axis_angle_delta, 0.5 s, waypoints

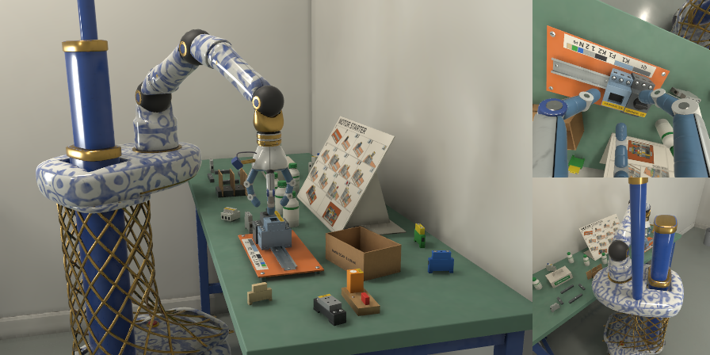R -31 -594 123, 1 1 -100, 71 71 1, 61, tips 0 -42 147, 32 18 145, -32 18 145. Base. Camera -998 -1524 516, 70 68 -24, 69 -72 -2

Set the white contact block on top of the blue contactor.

position: 3.3 9.2 0.2; rotation: 0.01 0.02 -1.00 41.8; gripper: 6.7; thumb: 0.0 0.0 0.0; index: 0.3 0.3 0.1; middle: -0.4 0.3 0.1
base: 0.0 0.0 0.0
